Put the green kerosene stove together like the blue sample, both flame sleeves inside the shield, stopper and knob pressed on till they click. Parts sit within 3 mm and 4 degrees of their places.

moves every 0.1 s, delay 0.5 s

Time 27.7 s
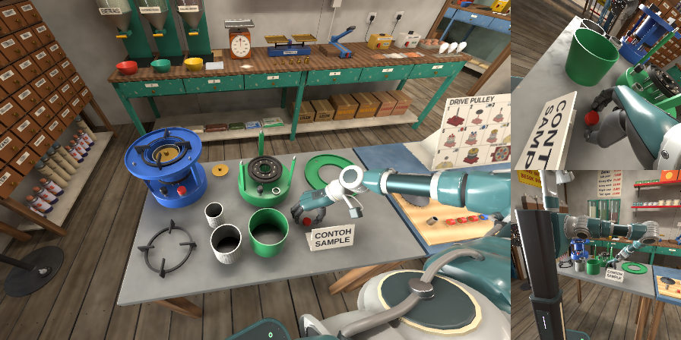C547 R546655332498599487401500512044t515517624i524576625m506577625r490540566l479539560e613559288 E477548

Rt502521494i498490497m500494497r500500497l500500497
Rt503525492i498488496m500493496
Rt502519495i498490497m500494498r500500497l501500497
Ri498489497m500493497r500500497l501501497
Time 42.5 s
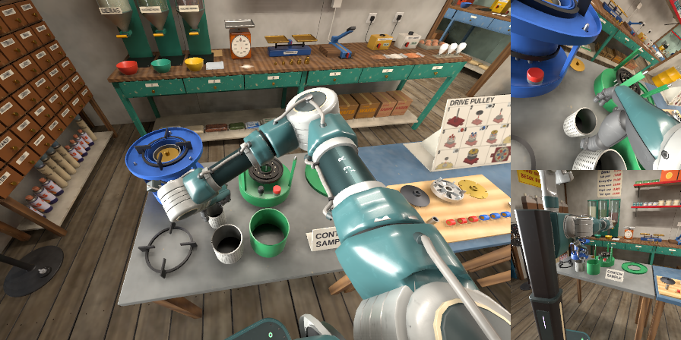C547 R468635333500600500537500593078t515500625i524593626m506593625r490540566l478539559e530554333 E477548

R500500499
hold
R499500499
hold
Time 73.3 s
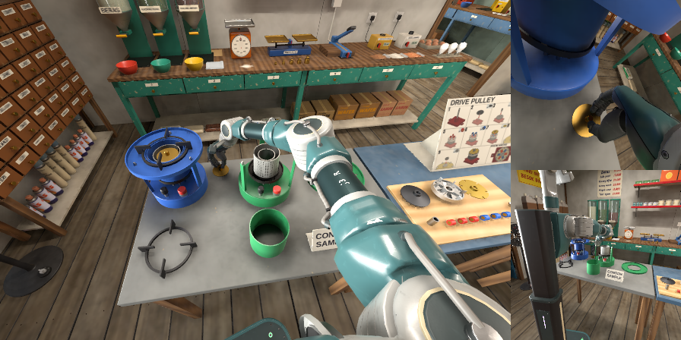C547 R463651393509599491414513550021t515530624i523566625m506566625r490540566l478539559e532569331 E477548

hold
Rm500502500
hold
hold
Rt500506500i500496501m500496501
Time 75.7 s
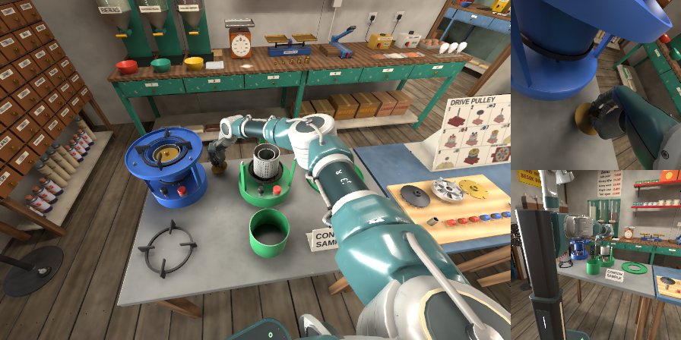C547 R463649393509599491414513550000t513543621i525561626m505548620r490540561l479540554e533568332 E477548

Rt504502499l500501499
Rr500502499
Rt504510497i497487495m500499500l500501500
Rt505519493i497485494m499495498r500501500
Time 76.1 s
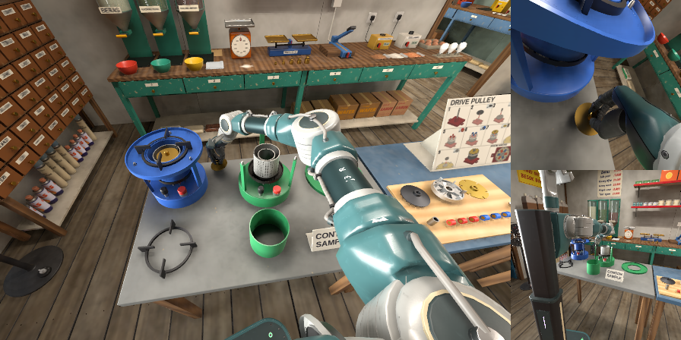C547 R463645393509599491414513550000t514541623i525561626m505549621r490541557l479540552e534565332 E477548

Rt506528488i496481492m499491496
R500494498i496480491
R501485498t506524490i495479491m500497499
R503472499t507518493i495482493e506483502
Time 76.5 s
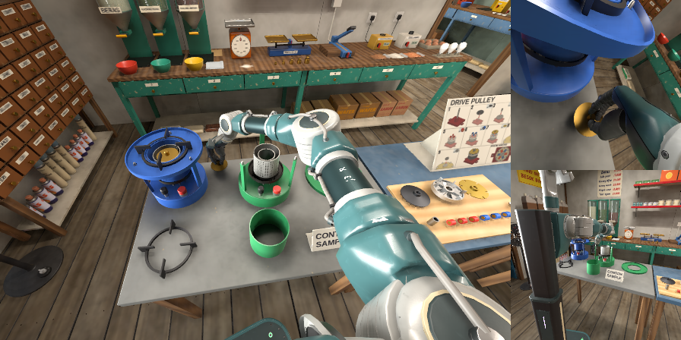C547 R463645393509599491414513550005t515536624i524559626m506554623r490542556l478542551e534565332 E477548

R505461499t507514495i495484494m501500500r500501499e510476502
R507453497t507510497i498485495m500502501e513472502
R509449495t505506499i497487496m500504502
R513446495t504504499i497489496m500505502
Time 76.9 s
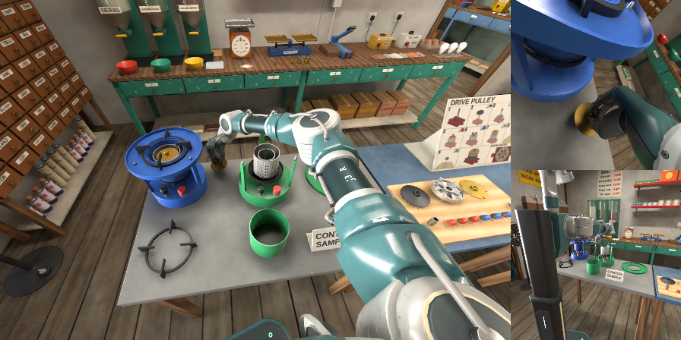C547 R463644393509599491414513550000t514540623i525559626m505548621r490543556l478542551e535565332 E477548

R516448493t503503499i497491497m500505502
R520450491t502503499i499493498r500499501e524474495
R525453488t501504499i499494498m500502501r500499502l501499502e527474493
R530457486499497500500t501508498i498492497m501500500
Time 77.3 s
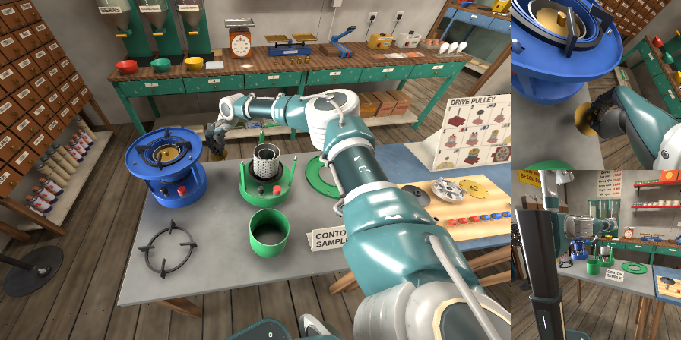C547 R465627393509599491414512550001t515539624i525560626m506549621r490543556l478542551e540555333 E477548

R535462483500494501500t502510497i498490497m500498500l500499501
R540471480501492502500i498491497m500498499r500501499l500500499
R545481478501491502500t503511497i498490497
R547495477501490502500t503509498i498492497l500501499e547507480
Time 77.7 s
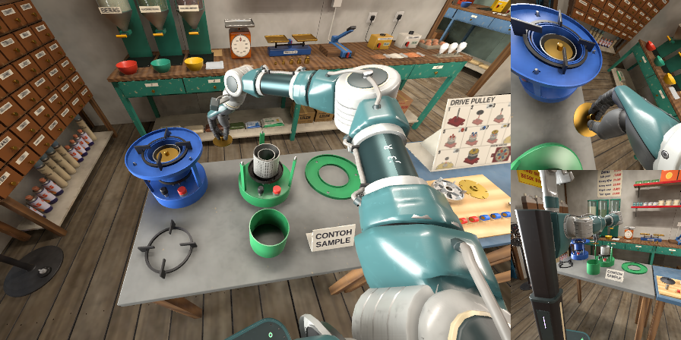C547 R471609391509599491414512550006t516535625i524559626m506554624r490543556l478542551e550543332 E477548

R546507477501489503500t503508498e544511479
R541517479500490502500t503507498m500501501
R532522483500492502500t503506498i499493497
R522521488500494501500t503505499i499493498m500502502r500499501l501499501
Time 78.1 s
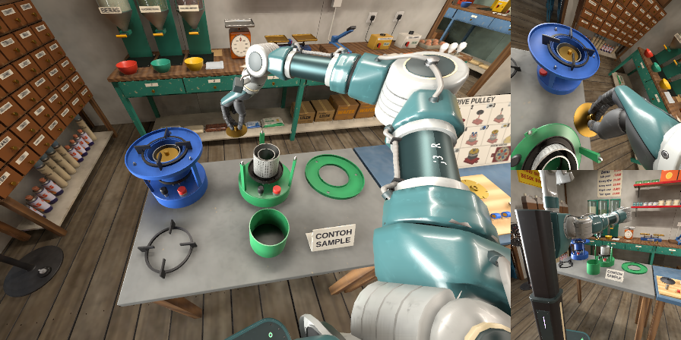C547 R488593384508599493410510543005t515536624i524558626m506553623r490543557l478541552e566537327 E477548

R513517492t502504499i499494498m500501501r500499502
R506510495t502506499i498492498l501499502
R502504497t502505499i498494498
Rt502504499m500501500r500500501
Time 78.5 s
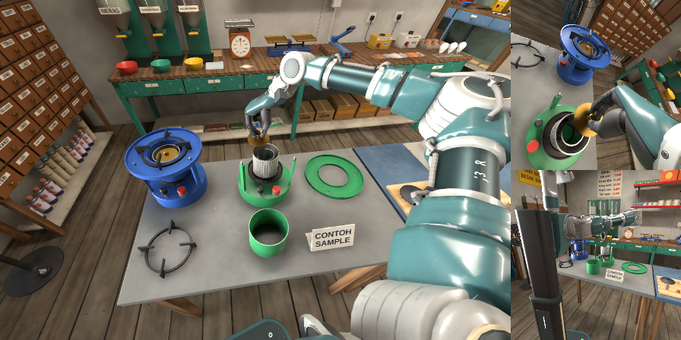C547 R505596376505600496405506530005t515536625i524558626m506553624r490543557l478542551e584541318 E477548

Rt501504499i499495499r500499502l500500501
Ri499496499l500499502
Rt501503499m500501500r500499503l500499502
R499499498l500499502
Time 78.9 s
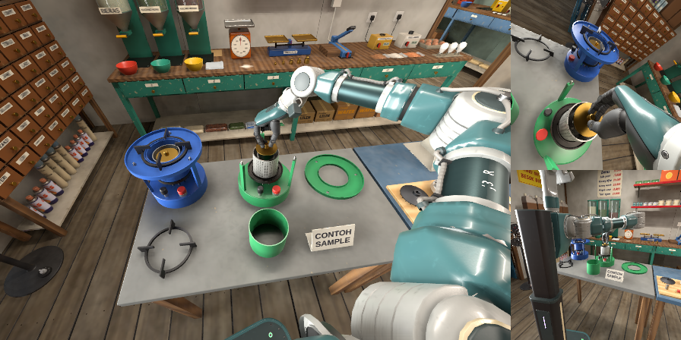C547 R510603374504600496404505527006t515535625i524558626m506555625r490542558l479541553e590545315 E477548

Rr500500502l501500502
hold
R499502498501500500500t501506499i499495498m500499500
R498506498t501507498i499494498m500498499r500500499l500500499
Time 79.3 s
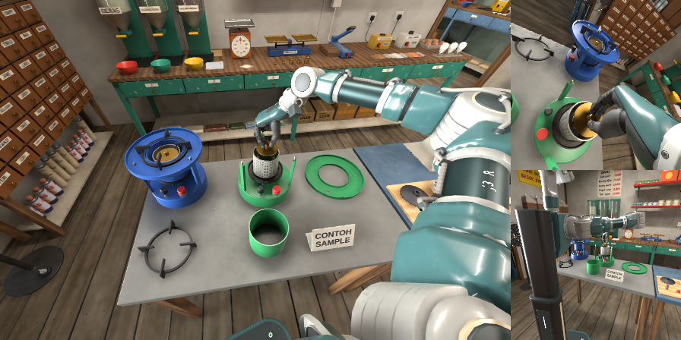C547 R511603374504600496404505527007t515535625i524558626m506556625r490541560l478540555e590545315 E477548

R498510498502501499500t502508498r499500498l500500498
R498513498t502507498r499500497
R499513498t502505499i499495498l500501498
R499510498
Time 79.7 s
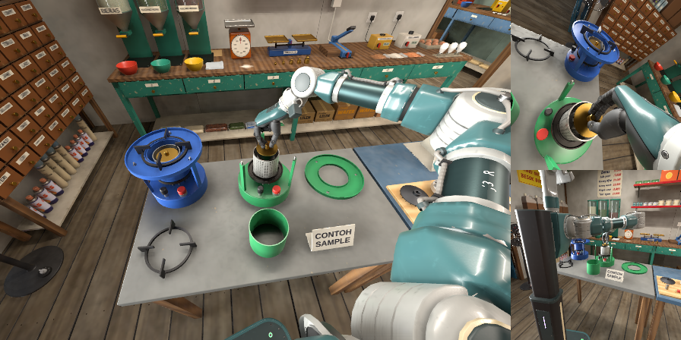C547 R511603374505600496404506527008t515534625i524558626m506556625r490541563l479540557e590545315 E477548

R499505499m500501500
hold
hold
Rt503506498i498493498m500499500
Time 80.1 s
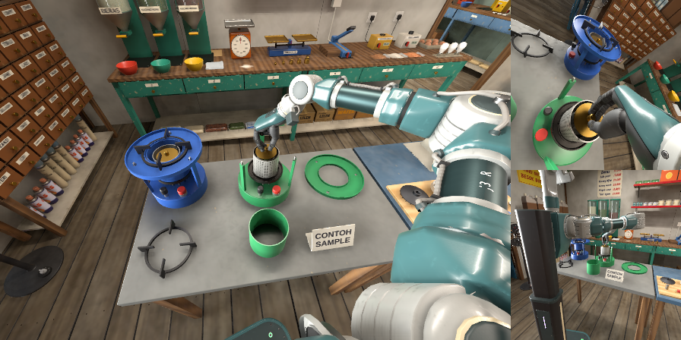C547 R510607373505600498404506528006t514536625i524558626m506555624r490541560l479540555e590546315 E477548

Rt503507498i498492498r500501499
Rt503508498l500500499
Rr500501498
Rt503507498i499493497l500500499
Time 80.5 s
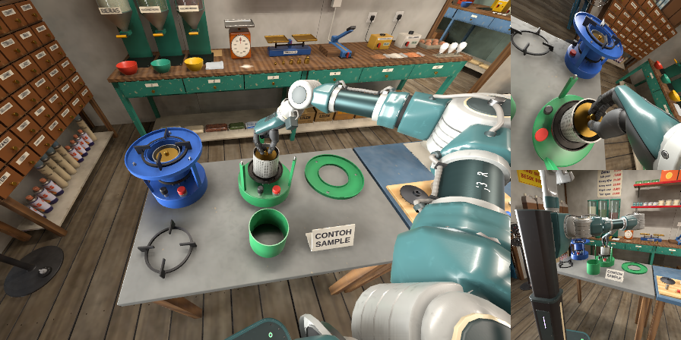C547 R510610374505600498404506528006t514535625i524558626m506555624r490541560l478541554e590547315 E477548

Rt503505498i499494497
Rt501503499i499497499r500500501
R500499498500499500500t499500500i500500501r500500501
Rt500499500i500501500m500501500
R499498498t500498500i500501500m500502500
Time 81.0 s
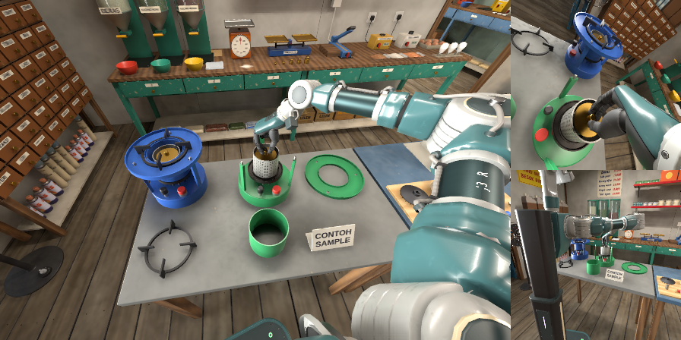C547 R510610374505600498404506528006t514535625i524558626m506554624r490542559l478541553e590547315 E477548

R499493497t500498500i499502499m500503500
R499484495t500497500i499503500m500504500
R500477486501498500500t501493500i499508500m500509501r500500502l501499502e507491493
R500474473501495500500t501488500i500512500m500514501r500500503l501498503
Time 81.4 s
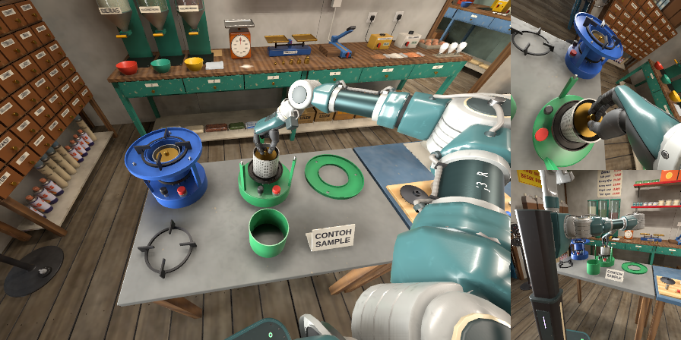C547 R510610373505600498404506527007t514534625i524559627m506554624r490542559l478541553e590547315 E477548

R501479460501492501500t501485500i500515499m500518501r500501503l501498503
R501488450500490502500t500483499i500517499m500519500r500500502l501499503
R501500446500489502500t500482499i500517499m500519500r500500502l500500502
R500511445500489501500t500481500i500518500m500519500r500500502l500500502
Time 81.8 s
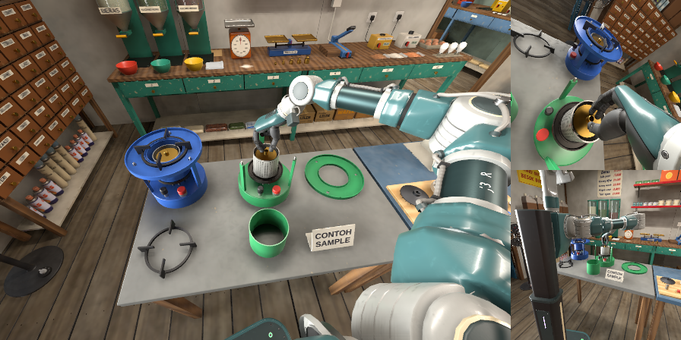C547 R510606372505600498404505527013t514532625i524561626m506558624r490542559l478541553e591547315 E477548

R500520447500489501500t500481500i500518500m500519500r500500502l500500502
R500525449499489502500t500482499i500517499m500518500
R501529451499490502500i500511499r500499501
R500529451500490502500i500506499
